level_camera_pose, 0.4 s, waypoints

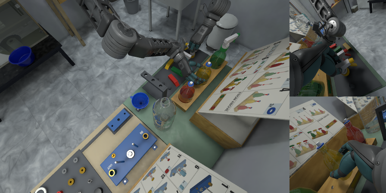R 247 628 402, 91 36 -21, -23 0 -97, 63, tips 16 7 124, 21 84 125, 4 86 125, -12 83 121. L 227 632 587, 0 100 0, 69 0 72, 11, tips 14 -31 124, 24 -55 126, 6 -57 125, -10 -40 63. Base. Camera 710, -8 91 41, 100 9 0
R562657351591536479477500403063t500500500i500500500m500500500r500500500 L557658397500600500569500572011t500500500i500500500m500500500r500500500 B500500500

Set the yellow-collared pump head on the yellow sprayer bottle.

R562657351591536479477500403048t501526497i500488499m500493499r500496500 L558641392500600500547500588000t503478492i496513495m500511495r500500496
